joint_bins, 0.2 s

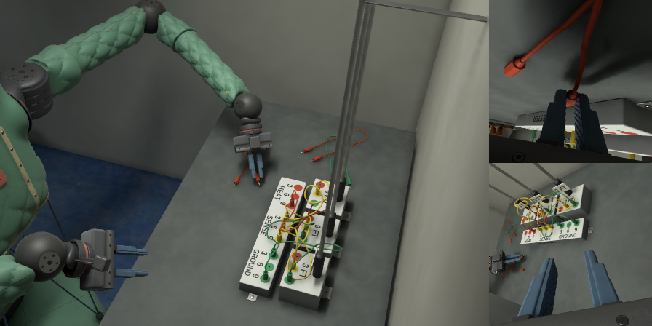R joints 134 72 -121 137 -99 36 68, 630 -204 307, 60 57 -56, 31 -81 -50, 31. L joints 86 79 -99 113 -67 40 136, 707 396 31, 34 -62 -71, 88 47 2, 11. Torso joints 508. Base. Camera 1032 -835 1249, -21 71 -68, 95 30 1

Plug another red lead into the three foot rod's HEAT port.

128 128 128 128 128 128 128 71 132 131 133 133 120 133 125 1 128 128 128 128
